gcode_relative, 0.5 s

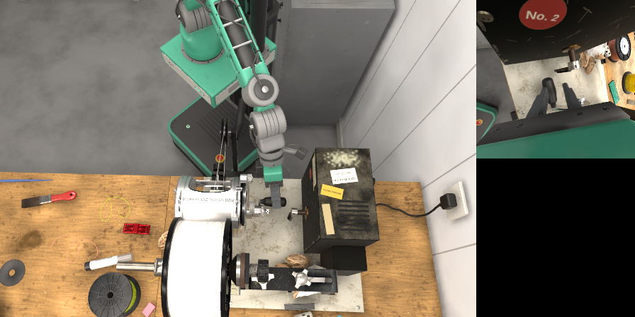R 286 588 69, 25 45 -86, 61 62 50, 35. Camera 540 733 1069, -24 -29 -93, -73 68 -2

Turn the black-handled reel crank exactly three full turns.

G91 G1 X62.7 Y68.7 Z-1.2 A4.3 B-4.3 C-0.3 S34.5
